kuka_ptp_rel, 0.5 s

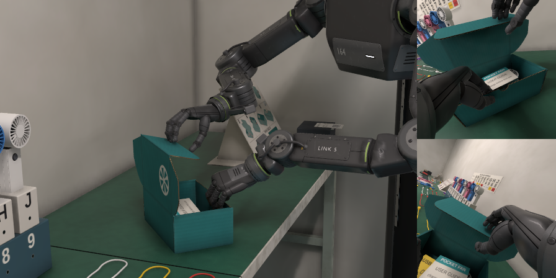R joints 46 40 -79 114 -20 -59 98, 546 -57 998, 54 28 -79, 83 -1 56, 38, tips 13 14 104, 18 65 105, 3 65 105, -10 65 102, -23 67 91. L joints 26 31 -60 100 7 -41 78, 497 18 876, 11 -50 -86, -99 2 -14, 2, tips 14 -29 104, 18 -44 106, 5 -44 105, -10 -44 101, -22 -44 92. Torso joints 828. Base. Camera 1061 1322 1369, -37 -90 -24, -92 39 -1

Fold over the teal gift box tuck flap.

R: PTP_REL {A1 -5.02, A2 16.00, A3 5.03, A4 4.07, A5 1.13, A6 20.39, A7 14.15}
R: GRIP(37.7)
L: PTP_REL {A1 2.57, A2 2.10, A3 -0.04, A4 5.35, A5 3.20, A6 -4.49, A7 0.17}
L: GRIP(37.0)
L: SET_thumb({thumb_x -0.4, thumb_y 12.8, thumb_z 1.2})
L: SET_index({index_x -0.5, index_y -13.5, index_z -0.4})
L: SET_middle({middle_x -1.3, middle_y -16.1, middle_z -0.1})
L: SET_ring({ring_x -0.1, ring_y -16.6, ring_z 0.8})
L: SET_little({little_x -0.7, little_y -18.9, little_z 0.2})
